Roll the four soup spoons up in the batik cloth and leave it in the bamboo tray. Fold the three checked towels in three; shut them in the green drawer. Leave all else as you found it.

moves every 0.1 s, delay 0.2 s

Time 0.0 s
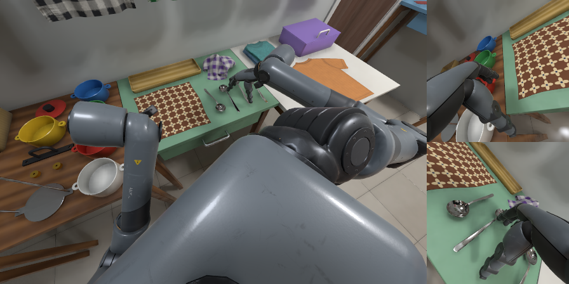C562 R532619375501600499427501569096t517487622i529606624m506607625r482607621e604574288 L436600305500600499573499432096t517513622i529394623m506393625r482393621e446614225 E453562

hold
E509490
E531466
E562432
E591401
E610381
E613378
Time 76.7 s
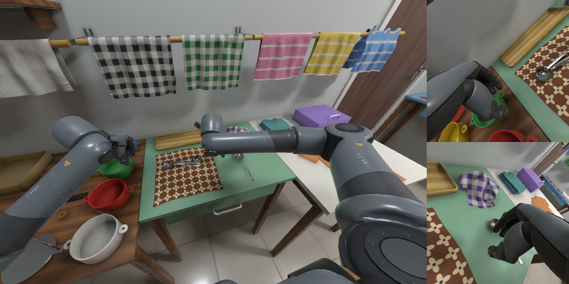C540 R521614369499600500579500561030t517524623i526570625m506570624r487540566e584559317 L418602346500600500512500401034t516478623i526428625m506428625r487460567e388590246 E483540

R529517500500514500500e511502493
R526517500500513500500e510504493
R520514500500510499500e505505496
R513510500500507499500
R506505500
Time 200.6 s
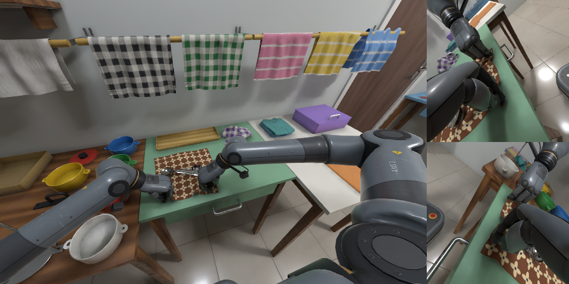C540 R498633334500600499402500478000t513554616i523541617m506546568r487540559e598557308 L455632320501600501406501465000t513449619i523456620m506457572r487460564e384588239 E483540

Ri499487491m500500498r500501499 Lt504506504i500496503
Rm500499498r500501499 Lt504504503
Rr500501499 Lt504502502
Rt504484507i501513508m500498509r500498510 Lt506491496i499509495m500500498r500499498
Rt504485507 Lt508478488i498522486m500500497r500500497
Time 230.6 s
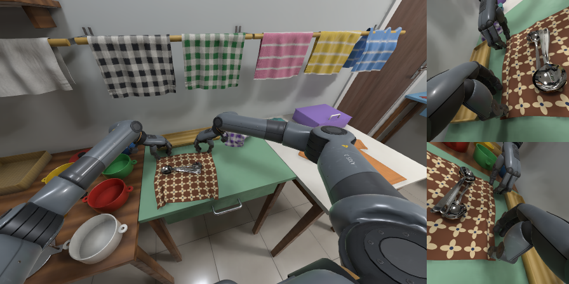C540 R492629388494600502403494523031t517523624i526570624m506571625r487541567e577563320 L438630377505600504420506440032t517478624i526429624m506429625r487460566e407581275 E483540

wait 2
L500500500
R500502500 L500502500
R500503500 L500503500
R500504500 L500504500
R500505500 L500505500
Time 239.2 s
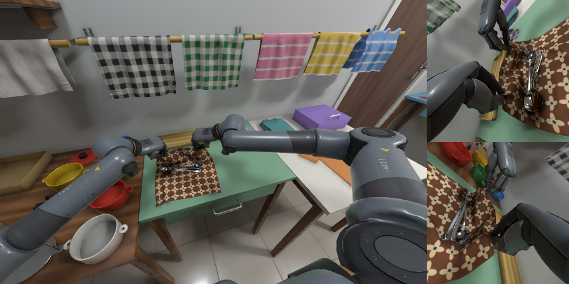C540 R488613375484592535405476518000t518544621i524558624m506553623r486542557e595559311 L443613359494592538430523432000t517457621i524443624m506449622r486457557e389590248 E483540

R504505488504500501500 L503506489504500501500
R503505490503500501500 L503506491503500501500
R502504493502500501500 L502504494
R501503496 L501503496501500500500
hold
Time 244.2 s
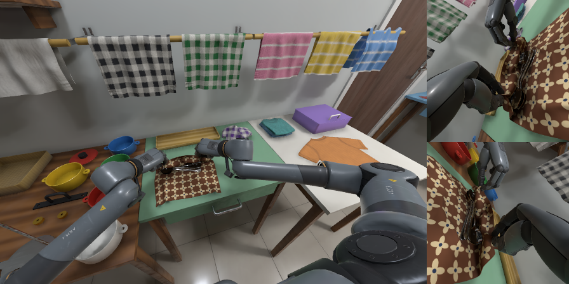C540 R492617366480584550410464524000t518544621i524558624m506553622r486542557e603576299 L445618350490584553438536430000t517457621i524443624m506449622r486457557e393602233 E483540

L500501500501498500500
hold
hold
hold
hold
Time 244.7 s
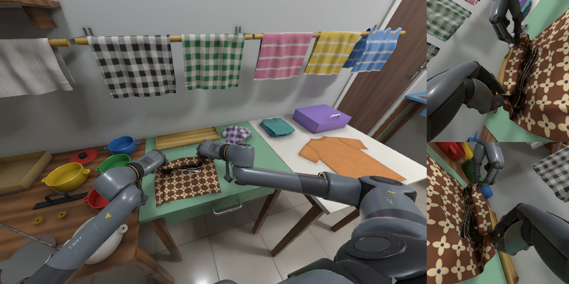C540 R493618366479582553412460528000t518544621i524558624m506553622r486542557e603583294 L444618350488583555442539429000t517457621i524443624m506449622r486457557e396607230 E483540

hold
hold
hold
hold
hold
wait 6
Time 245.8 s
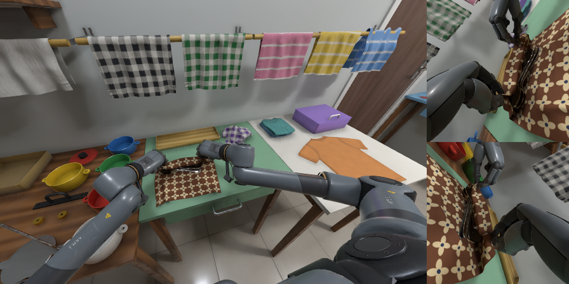C540 R492618366479582553412460527000t518544621i524558624m506553622r486542557e603583294 L444618350488583555442539429000t517457621i524443624m506449622r486457557e396607230 E483540

hold
hold
hold
hold
hold
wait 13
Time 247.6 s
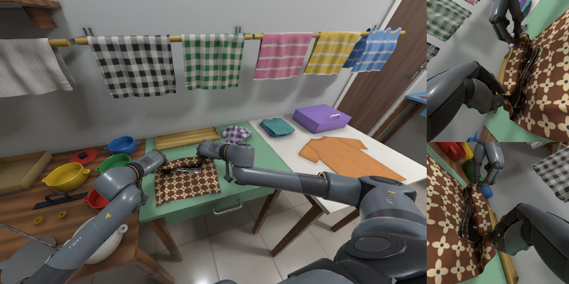C540 R493618366479582553412460527000t518544621i524558624m506553622r486542557e603583294 L444618350488583555442539429000t517457621i524443624m506449622r486457557e396607230 E483540

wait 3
R501500498 L500501498501500500500
R502501496502501501500 L501502496502499500500
R502502494503501502500 L501503494503499500500
R503504493503501502500 L502503492504499500500
R503504493504502502500 L502504492505499500500
R503505493504502502500 L502506492505498501500
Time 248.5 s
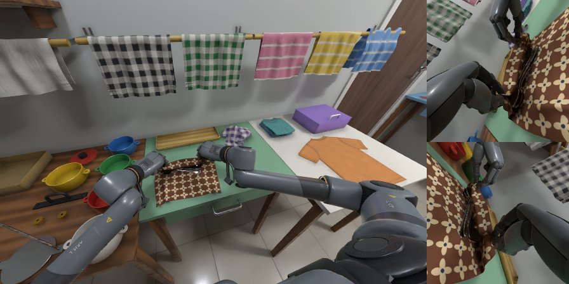C540 R493619364479581555413459527000t518544621i524558624m506553622r486542557e604586292 L444619349488581557442541429000t517457621i524442624m506449622r486457557e398609227 E483540

R503505493504501502500 L502506492504499501500
R504505493503501501500 L502506493503499501500
R503507494503501501500 L502506494502500501500
R502507495 L502507494502500500500
R502507495502500500500 L501507495502500500500
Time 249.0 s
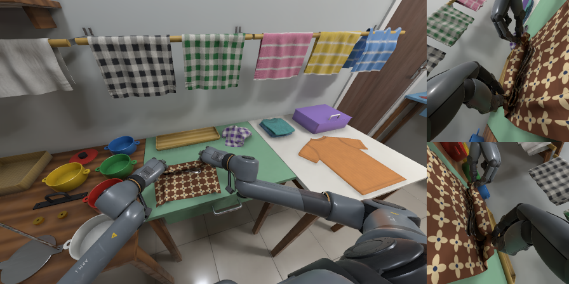C540 R494621360477576560415454526000t518544621i524558624m506553622r486542557e604594283 L445622345486576563443546432000t517457621i524442624m506449622r486457557e403614220 E483540

R502506495502500500500 L501506496502500501500
R501504497502500501500 L501505497
R501503498 L501503498501500500500
L500502499
hold
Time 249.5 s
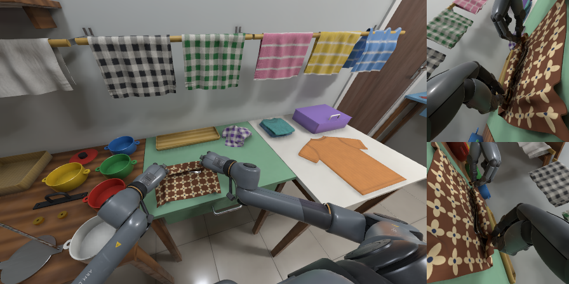C540 R495625357476574563416452524000t518544621i524558624m506553622r486542557e604599277 L446625342485574565443547433000t517457621i524442624m506449622r486457557e405616216 E483540

hold
hold
hold
hold
hold
hold
hold
hold
R500500500
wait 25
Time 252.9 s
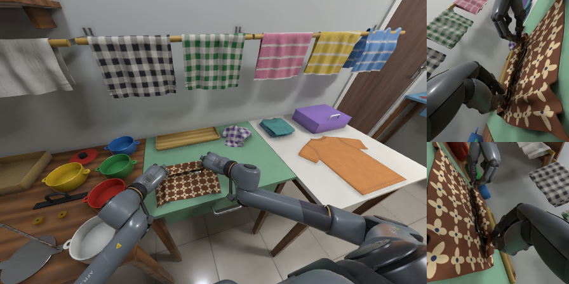C540 R495625357476574563416452524000t518544621i524558624m506553622r486542557e604599277 L446626342485574566443548434000t517457621i524442624m506449622r486457557e406616215 E483540

hold
R500501499 L500501499
R500502499 L501502499
R500503499 L501504498499500500500
R500504498499500500500 L501505498
R501505498 L501505498
R501505498499500499500 L501505498499500500500
R500504498 L501504498
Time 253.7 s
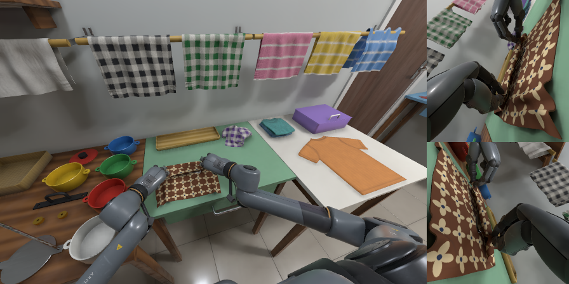C540 R495627357476574563416452524000t518544621i524558624m506553622r486542557e604600276 L447627341485574565443547433000t517457621i524442624m506449622r486457557e406616214 E483540

L500503499
R500502499
L500501500
hold
hold
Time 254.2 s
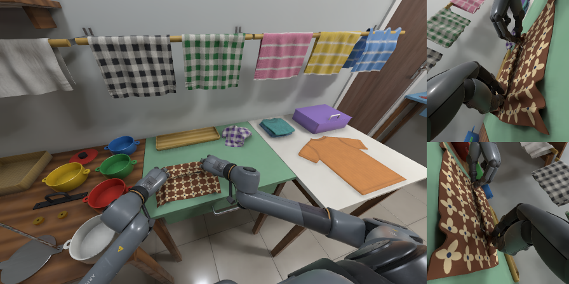C540 R495628356477575562415453525000t518544621i524558624m506553622r486542557e604600275 L447629341485575565443547433000t517457621i524442624m506449622r486457557e407617213 E483540

hold
Rt502514494i499489496m500494497r500500501 Lt502485494i499511496m500505498r500501501
R501499500t500503499i500495498m500500501r500499505 L500500499t501496499i500505499m500499501r500501505
R502499499t499490502i500503500m500508502r500498508 Lt500509502i500497500m500490502r500502509
Rt499491502i500501500m500506502r500500506 L499500498t499507502i500499500m500493502
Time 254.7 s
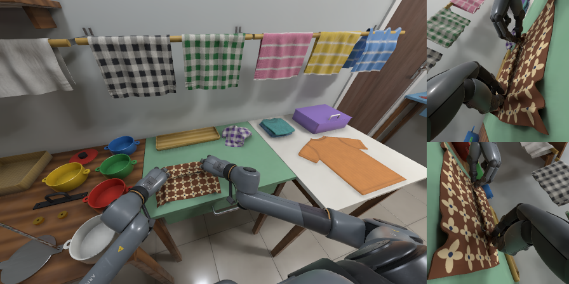C540 R495629356477575562415453525000t518544621i524558624m506553622r486542557e604601275 L447629341485575565443547433000t517457622i524442624m506449622r486457557e407617213 E483540

R502500499t499485502i501507500m500510501r500499505 L498500498t499513501i501494500m500489501r500501505
R502499499t500495501i500502501m500503501 L499499498t500504500i500497500m500498500
R501499499t500493500i501506500m500506500 Lt500507500i501494500m500494500
Rt500495500i501505500m500505500 L500500499t500507500i501494500m500494500
Lt500506500
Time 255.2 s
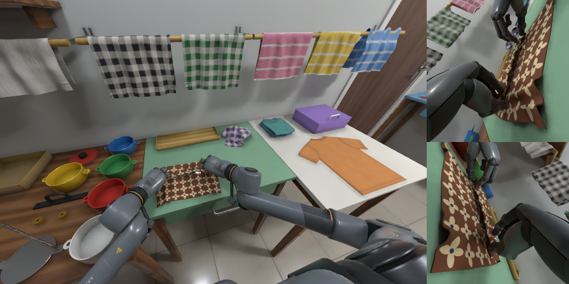C540 R496628355477575562415453525016t517531624i525563625m506563625r487540566e604600275 L447629340485575565443547433014t517468623i525438624m506438624r487460566e407616212 E483540

R500500500
Rm500501500
hold
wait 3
R503495495498499499500t500498500i500502500m500502500 L499495495498501500500t500502500i500498500m500498500
R505490490496497498500 L499490489496502500500t500503500i500497500m500497500
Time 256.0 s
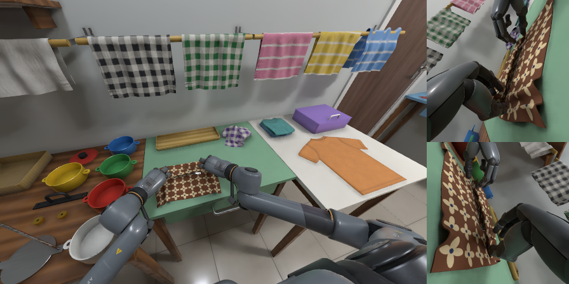C540 R496628355477575562415453525026t517526624i525568625m506568625r487540567e604600274 L447629340485575565443547433026t517474623i525432624m506432624r487460567e407616212 E483540

R504488486494494495500t500497500i500503500m500503500 L500487486492505500500
R503490484491492493500 L502488485488508500500
R502491485489490492500m500501500 L503490486487509501500
R502493485489489492500 L503492488487509501500
R502494486489490491500 L503493489486510501500
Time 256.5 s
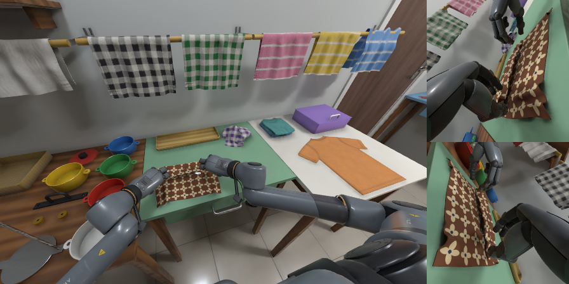C540 R498624350478581554411461522031t517523624i526571625m506571625r487540567e611585282 L447624334489582557438539432031t517477623i526429625m506429624r487460567e395608214 E483540

R501495488489490491500 L503493490486510500500
R500496489489490492500 L502495491486510500500
R500497490489490492500 L502496492486510500500
R501498489489489492500 L503497492487510500500
R501499489490488493500 L503498492488511500500
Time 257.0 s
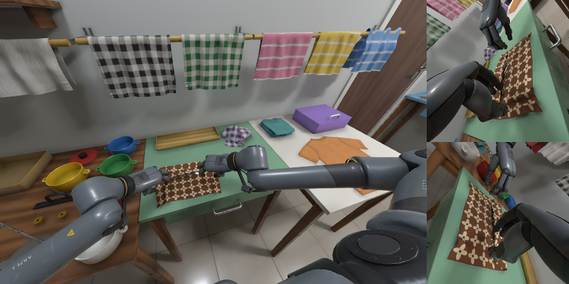C540 R500621343483593533403478512032t517523624i526571625m506571625r487540567e611557294 L449621327496593536425522437032t517477623i526429625m506429624r487460567e382589223 E483540

R501501489491487494500 L503500492490513500500
R500502489492486495500 L503501492491514499500
R499503489492485496500 L504503492492514499500e499490513
R499503490493486496500 L504504493492514499500
R499504490493487496500 L504504494492513499500
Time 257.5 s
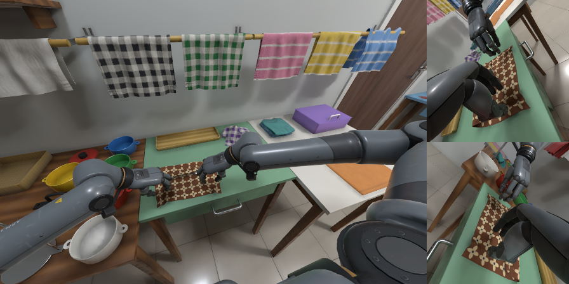C540 R500621337489598513401490492032t517523624i526571625m506571625r487540567e606546300 L451621322502599517413510452032t517477623i526429625m506429624r487460567e378579231 E483540

R500505492494488497500 L504504495493512499500
R500504494495491498500 L503504496495509499500
R499502496497494499500 L502503498497506500500
hold
R500501499 L500500499499501500500
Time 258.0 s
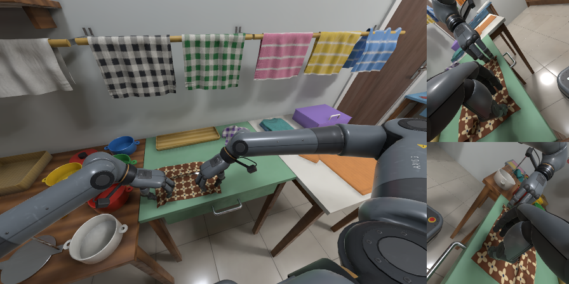C540 R500623331493600500405493471032t517523624i526571625m506571625r487540567e601549305 L453623318506600503404507472032t517477623i526429625m506429624r487460567e380578238 E483540

hold
L500500500
hold
R502501500500499499500 L501502500
R503503500 L502503499500501500500
R504505500500499500500 L504505499500502500500
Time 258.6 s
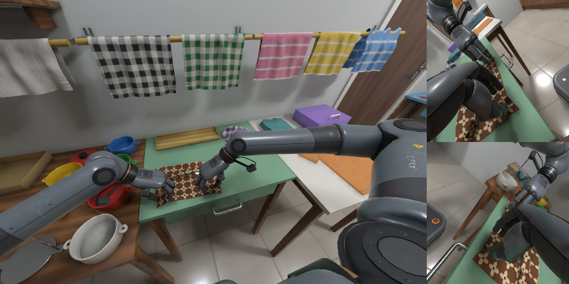C540 R500623331493600499405493468032t517523624i526571625m506571625r487540567e600550306 L453624318506600502403506475032t517477623i526429625m506429624r487460567e380578239 E483540

R505507500500498500500 L505507499500502500500
R505508500500497500500 L504508499500502500500
R503509499500497500500 L503509499500502500500
R502509499e498502502 L501510499500502500500
R501509500e498501502 L500510500
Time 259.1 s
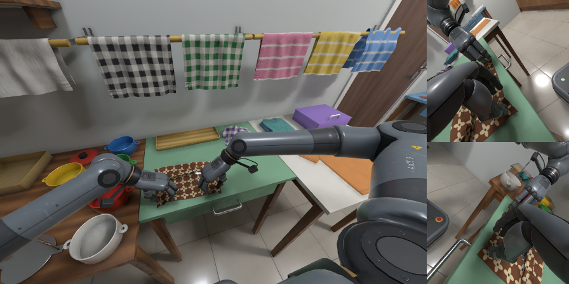C540 R502626331494600498406494465032t517523624i526571625m506571625r487540567e601551306 L455627318506600501403506478032t517477623i526429625m506429624r487460567e381580240 E483540

R500506500 L500507500
R500504500 L500504500
R500502500
hold
hold
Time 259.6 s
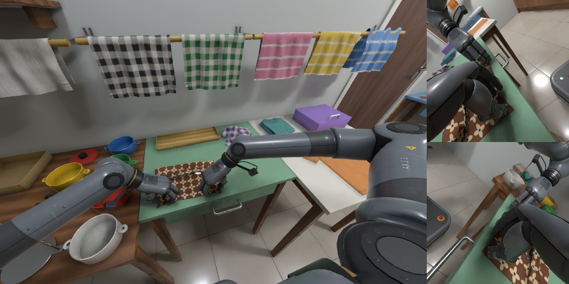C540 R503630331494600498407494464032t517523624i526571625m506571625r487540567e600552306 L455631318506600501402506479032t517477623i526429625m506429624r487460567e382582240 E483540

R500501500 Lt500501501
R500502500 L501502500
R500503500 L500503500
L500504500t501501500
R499503500
hold
Rt501500500 L500503500
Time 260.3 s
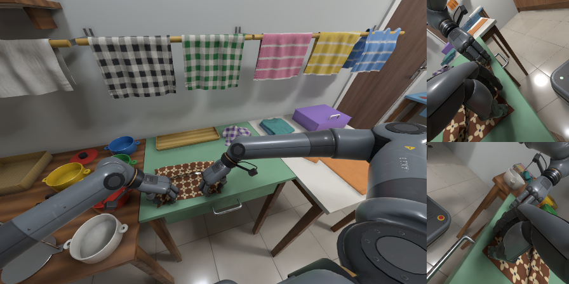C540 R503630331494600499407494464032t516523624i526571625m506571625r487540567e600552307 L455631318506600502402506479032t516477624i526429625m506429624r487460567e382582241 E483540

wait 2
Rt500501500m500499500 Lt501500500
R499504500t501506499i500497499m500497499r500500499 L501504500t501491498i500504499m500504499r500500499
R497504499t500503500i500497500m500496500r500500501 L503504501t502481495i499509498m500509497r500500497
R496503499t500506499i500497500m500497499r500501500 L504503501t503470490i499515496m500514495
R496503499t501515497i499493499m500493498r500500498 L503502502t503470487i499516495m500515494r500500497
R497503498t503526491i499487496m500488495r500500497 L503501501t502480491i499512496m500511496r500500497
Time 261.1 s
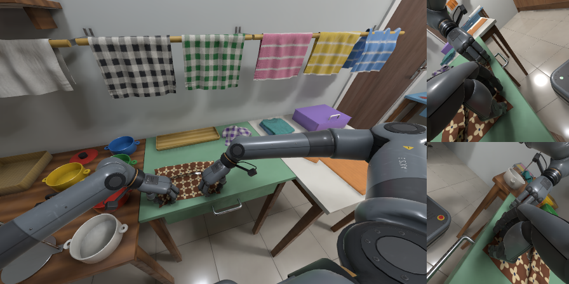C540 R502631331495600499407495464027t517525623i526569624m506568624r487540566e599552307 L456631318506600501402506479019t517469622i525434624m506433623r487460565e382582241 E483540

R497502498t504531487i499484495m500485494r500500497 L503502501t502488496i499509498m500507499r500500497
Rt502519492m500490496r500500497 L502503500t501493498i499507498m500506499r500500497
R499501500t501509497i499492498m500495499r500500497 L501504500t501496500i500506500m500505500r500500497
R500503501t500505499i499493499m500497500r500500497 Lt500501501i500503500m500503500
R500504501t500500501i500495499m500498501r500500497 Lt499504503i500501501m500502501r500499498
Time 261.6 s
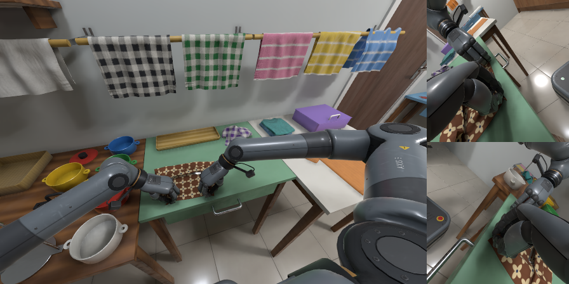C540 R501631330495600498407494464000t518546617i525560622m506556620r487541563e599553308 L458632319506600501402506479000t518452617i525442622m506442622r487460560e383583242 E483540

R500504501t499497502i500497500m500499501 Lt499505503i500500501m500501501r500499498
R500505501t499495502i500498500m500500501r500501497 Lt499506503i500499501m500499501r500499499
Rt499494502i500499500m500501501 Lt499506503m500499501r500499500
Rt499494503i500501501m500502502r500501499 L499505500t499507503i500498501r500500502
Rt499493503m500502501r500501501 Lr500500503
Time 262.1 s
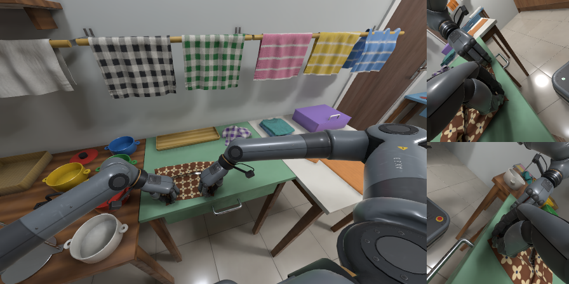C540 R500632330494600498407494464000t518543620i525558623m506556622r487541558e598554308 L458632319506600502402507479000t518456620i524444623m506443623r487459557e383583242 E483540

Ri500502501r500500503 Lr500501503
Rt500494502i500501500r500499504 Lr500501503
R501504501t500501500i500497499m500497499 L499504500t500499500i500503499m500503499
Rt501509497i499493498m500493498r500500501 Lt501490496i499507497m500507497r500499500
R501503501t502515494i499489497m500490496r500501498 L499503500t502484493i499511496m500510496r500499498
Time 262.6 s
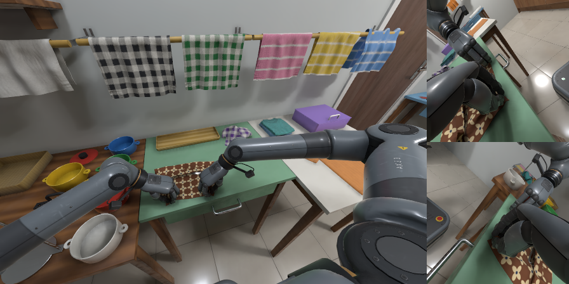C540 R500632331494600499407494464000t518542621i525558624m506557623r487541560e598554308 L458631319506600502402507479000t518457621i524443624m506443624r487459561e383583243 E483540

Rt502515493i499489496 Lr500500497
R501502501t502516493i499489496m500492496r500501497 Lt502485493m500510496r500499497
Ri499489496 Li499510496m500510495
Rm500491496r500501498 L499502500t502484492r500499498
R500503501t502516493i499488496 Lt502484493m500510495
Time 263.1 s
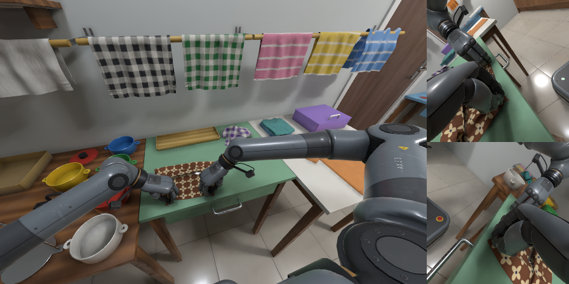C540 R500631330494600498407494464000t518544621i524557624m506554623r487542559e599553308 L458631319506600502402507479000t518455621i524446623m506444623r487458559e383583242 E483540

hold
Rt502517493r500500499
Rm500491495
Rt502518492i499488495m500490495 Lm500511495
hold
R501501500 L500500500
R501498500 L500498499t502484492
R501494498 L500494498
R501490496 L501490496i499510496
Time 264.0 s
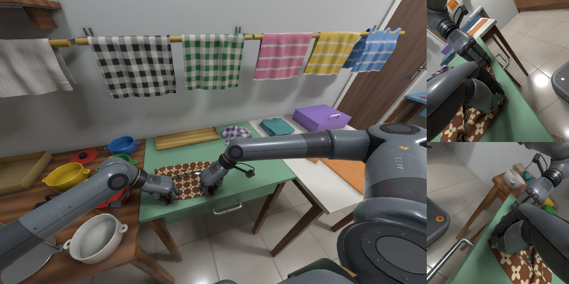C540 R500631330494600498407494464000t518544621i524557624m506554623r486543556e599553308 L458631318506600501402506479000t518455621i524446623m506445624r486457557e383583242 E483540

R502489494 L502489493
R503491492 L502490491
R503493491 L502493490
R503494491 L503494490
R503495491 L503496490
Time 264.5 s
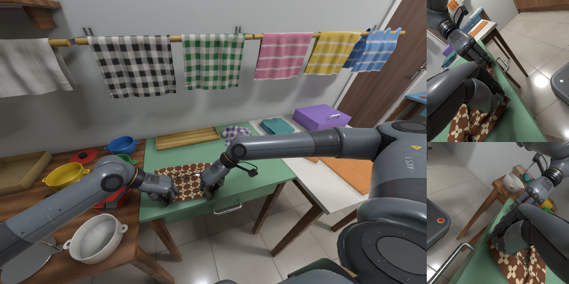C540 R501627327494600498407494464000t518544621i524557624m506554623r486543556e601551306 L459626315506600501402506479000t518455621i524446623m506445624r486457557e381581240 E483540

R503497492 L503497490
R502499493 L503498492
R501500495 L502499495
R501500497 L501500497
hold
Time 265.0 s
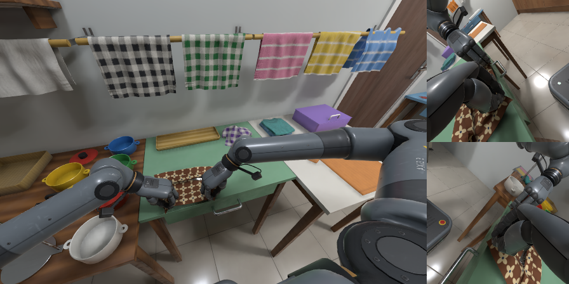C540 R502625323494600499407494464000t518544621i524557624m506554623r486543556e603549303 L460624310506600501402506479000t518455621i524446623m506445624r486457557e380580237 E483540

hold
hold
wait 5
Le496487502
Le493473506
Le492467507
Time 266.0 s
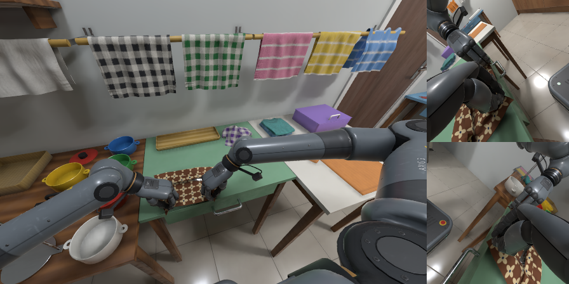C540 R503625322494600498407494464000t518544621i524557624m506554623r486543556e603548303 L460624310506600501402506479000t518454621i524446624m506445624r486457557e380580237 E483540

Le494468507
Le496469507
Le498469508
L500500499e499471507
Le501472508
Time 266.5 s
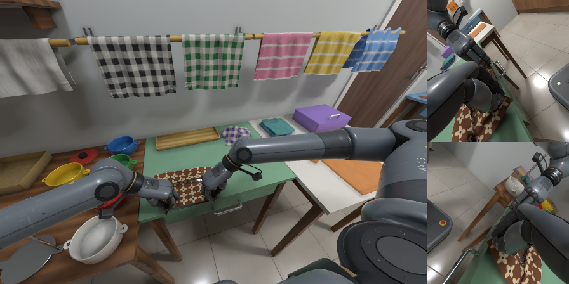C540 R503625322494600498407494464000t518544621i524557624m506554623r486543556e603548303 L460624310506600501402506479000t518454621i524446624m506445624r486457557e377564241 E483540

Re500501500 Le502474507
L499500500e502482505
Re499498501 Le502492503
hold
L500499500
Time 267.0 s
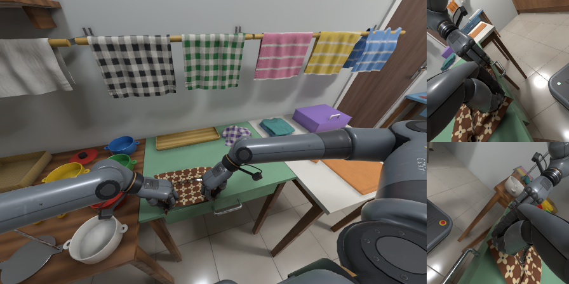C540 R503624322494600498407494464000t518544621i524557624m506554623r486543556e603549303 L460624310506600501402507479000t518454621i524446624m506445624r486457557e377550244 E483540

hold
hold
R500496501 L500497501
R499492503499500500500 L499492502
R498488505 L498487505499500500500
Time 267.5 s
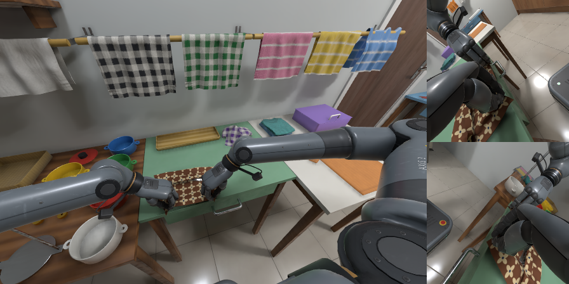C540 R503624322494600498407494464000t518544621i524557624m506554623r486543556e603548303 L460624310506600501402507479000t518454621i524446624m506445624r486457557e377549245 E483540

R498484507498499499500 L497484507498500500500
R498483510 L497482509498500499500
R496483511498500499500 L497483510497500499500
R495484512497500499500 L496484512497500499500
R495485514496500499500 L495485514497500499500
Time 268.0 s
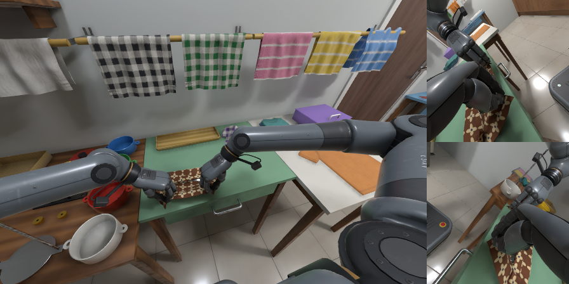C540 R502617326495600496407494463000t518544621i524557624m506554623r486543556e602546304 L459616313507600499402507479000t518454621i524446624m506445624r486457557e377547245 E483540

R495488515496500499500 L495487516496500499500
R494489516496500499500 L494489517495500499500
R494490517496500498500 L494490517495500499500
R494491518495500498500 L494491518496500499500
R494493518496500499500e485501512 L494492518496500499500e508500516
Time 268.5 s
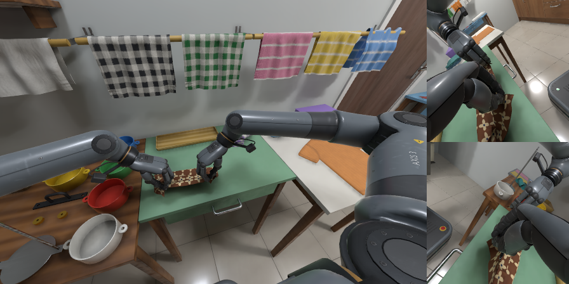C540 R499609334497599488407493464000t518544621i524557624m506554623r486543556e597547308 L456609321509599491403507479000t518454620i524446624m506445624r486457557e379547250 E483540

R493494518496500499500 L493494519496500499500e508499515
R494495518496500499500 L493495518496500499500
R495497516497500499500 L494497516497500499500
R496498512498500499500 L496498512498500500500
R497498508 L497499508499500500500
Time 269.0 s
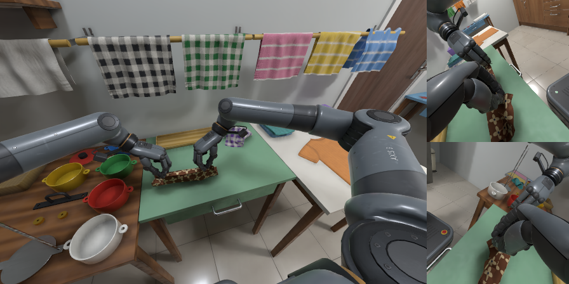C540 R496606343499598480407492464000t518544621i524556624m506554623r486543556e589549314 L453606331512598483403508478000t518454620i524446624m506445624r486457557e384548258 E483540

R498499504 L498499505
hold
hold
hold
hold
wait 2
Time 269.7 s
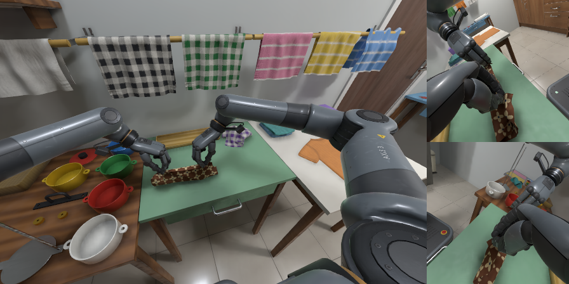C540 R494606346500598479407492464000t518544621i524556624m506554623r486543556e586550317 L452606334512598482403508478000t518454620i524446624m506445624r486457557e385549261 E483540

L500499499499500500500
hold
L500500500
R500499500499500500500
L500500500
R500500500
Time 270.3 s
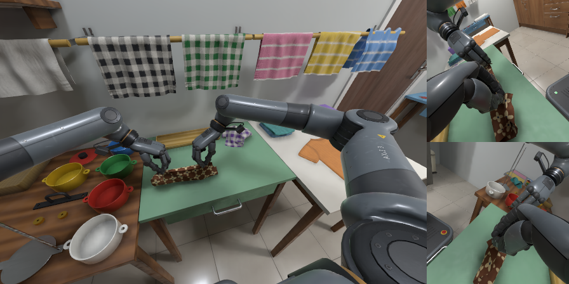C540 R495606346500598479407492464000t518544621i524556624m506554623r486543556e586550316 L452606334512598481403508478000t518454620i524446624m506445624r486457557e386549262 E483540

hold
R500500500
hold
hold
hold
hold
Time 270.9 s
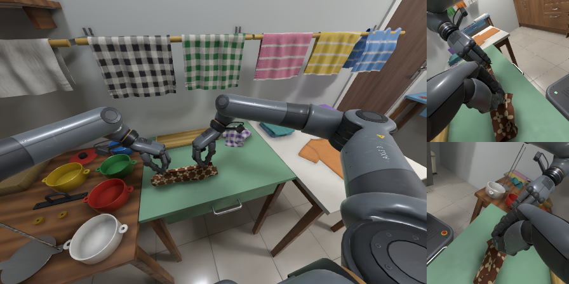C540 R495606346500598478407492465000t518544621i524556624m506554623r486543556e586550317 L452606334512597481403508478000t518454620i524446624m506445624r486457557e386550262 E483540

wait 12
R499500503 L499500503
R498500507499500499500 L498500506499500499500
R496501511497500499500 L497501510497500499500
R495502513496500499500 L496502514496500499500
R495503514496500499500 L495502515496500499500
R495504514497500498500 L495503514496500499500
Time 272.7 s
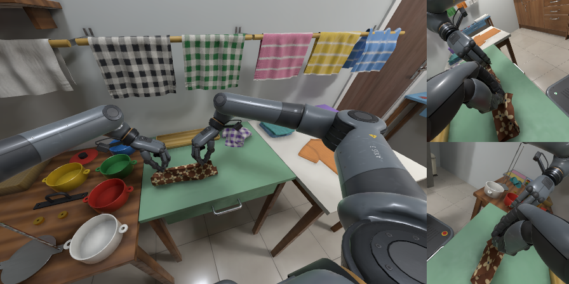C540 R493606350501597475407491465000t518544621i524556624m506554623r486543556e583551318 L451606337513597479403508478000t518454620i524446624m506445624r486457557e387551264 E483540

R495504514497500498500 L495504513496500499500
R495505514496500499500 L495505513496500499500
R495506514496500499500 L495506513496500499500
R495507513496500498500 L496506513496500499500
R495508512496500498500 L496506513496500499500
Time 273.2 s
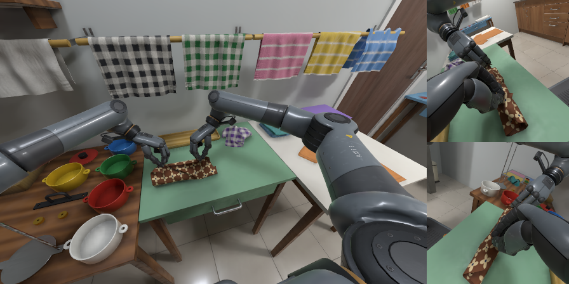C540 R491608357503595468407491465000t518544621i524556624m506554623r486543556e573555322 L448608345516594471403509477000t518454620i524446624m506445624r486457557e394554272 E483540

R495509512495500499500 L495507512496500499500
R496510511495500499500 L496509511496500499500
R496511510496500498500 L496511510496500499500
R496512509497500498500 L497512509496500500500
R497513507497500499500 L497512508497500500500
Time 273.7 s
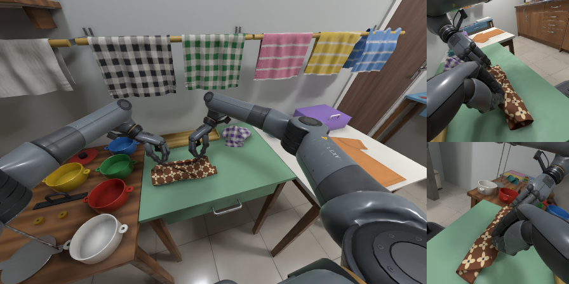C540 R489613363505591459406490466000t518544621i524556624m506554624r486543556e561559325 L446613351518591463403510477000t518454620i524446624m506445624r486457557e403558279 E483540

R497512506497500499500 L498511507497500499500
R498511505497500499500 L498511505497500499500
R498509503 L499509503498500500500
R499506501499500499500 L499506501
R500502500
